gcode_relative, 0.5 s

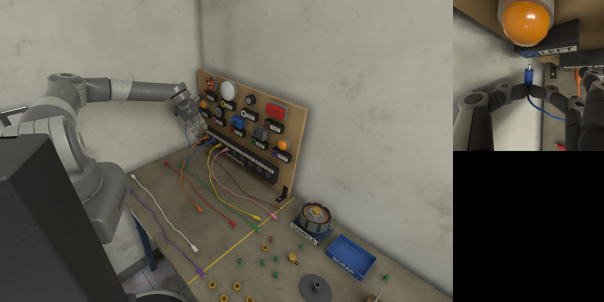R 810 -226 195, 66 -10 -75, -67 -52 -52, 0, tips 0 -13 158, 30 95 176, 0 10 160, -30 95 176. Base. Camera -367 -329 798, 82 -6 -58, -7 -100 0

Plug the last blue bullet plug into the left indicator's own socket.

G91 G1 X7.4 Y-9.3 Z0.9 A0.0 B-0.7 C-0.5 S0.0
